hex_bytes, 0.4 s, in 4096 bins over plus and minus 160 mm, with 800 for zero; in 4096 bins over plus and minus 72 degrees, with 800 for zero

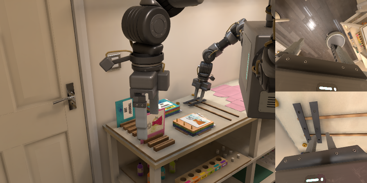R 363 676 1622, -18 98 2, 68 14 -72, 31. L 13 274 542, 0 100 0, 25 0 97, 110. Base. Camera 1521, -1 35 94, 100 4 0

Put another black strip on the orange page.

8AE7618517548AC8C5B7F800800800800800800000800800800
